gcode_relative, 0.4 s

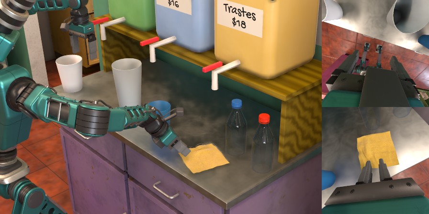R 409 -510 855, 57 -27 -78, -43 -90 0, 23. L 433 12 1072, 0 0 -100, 0 -100 0, 94. Camera -726 -1549 1841, 62 63 -47, 69 -72 -5

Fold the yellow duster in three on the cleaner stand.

T1 G91 G1 X60.4 Y18.0 Z-12.3 A-1.4 B0.7 C0.5 S20.1
T2 G91 G1 X0.0 Y-0.1 Z0.0
